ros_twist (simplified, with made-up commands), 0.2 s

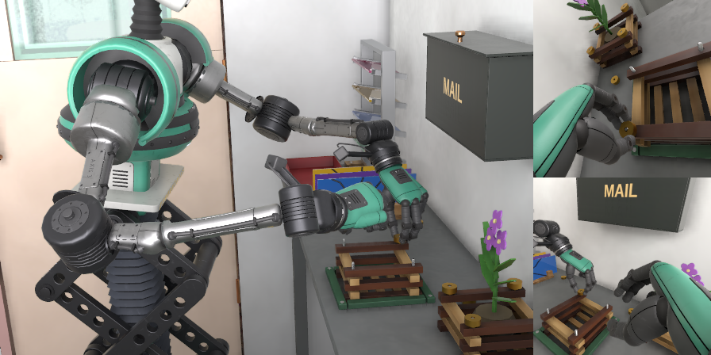R 454 -297 212, 7 70 -71, 84 34 43, 32, tips 15 23 125, 24 71 126, 6 70 125, -10 40 66, -22 39 59. L 551 -49 88, 0 0 -100, -55 84 0, 16, tips 16 -32 124, 24 -65 126, 6 -62 124, -10 -43 56, -22 -42 51. Base. Camera 402 -1432 641, -8 95 -29, 100 8 -4

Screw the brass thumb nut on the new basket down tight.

right_twist: {linear: {x: 0.000, y: 0.000, z: 0.000}, angular: {x: 0.00, y: 0.00, z: 0.00}}
right_gripper: {position: 0.033}
right_thumb: {thumb_x: 0.000, thumb_y: 0.000, thumb_z: 0.000}
right_index: {index_x: 0.000, index_y: 0.000, index_z: 0.000}
right_middle: {middle_x: 0.000, middle_y: 0.000, middle_z: 0.000}
right_ring: {ring_x: 0.000, ring_y: 0.000, ring_z: 0.000}
right_little: {little_x: 0.000, little_y: 0.000, little_z: 0.000}
left_twist: {linear: {x: 0.000, y: 0.000, z: 0.000}, angular: {x: 0.00, y: 0.00, z: 0.00}}
left_gripper: {position: 0.003}
left_thumb: {thumb_x: 0.016, thumb_y: 0.125, thumb_z: 0.050}
left_index: {index_x: 0.010, index_y: -0.085, index_z: 0.030}
left_middle: {middle_x: 0.000, middle_y: -0.050, middle_z: 0.020}
left_ring: {ring_x: 0.000, ring_y: 0.000, ring_z: 0.000}
left_little: {little_x: 0.000, little_y: 0.000, little_z: 0.000}
cmd_vel: {linear: {x: 0.000, y: 0.000}, angular: {z: 0.00}}
